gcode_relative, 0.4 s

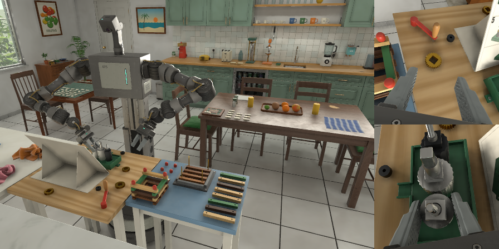R 336 -85 96, -2 61 -79, 100 3 0, 41. L 438 253 207, 58 -40 -71, -57 -82 0, 53. Base. Camera 1569 828 880, -89 -22 -40, -24 97 -1

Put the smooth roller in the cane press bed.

T1 G91 G1 X0.0 Y0.2 Z-2.7 A0.0 B0.0 C0.0 S53.3
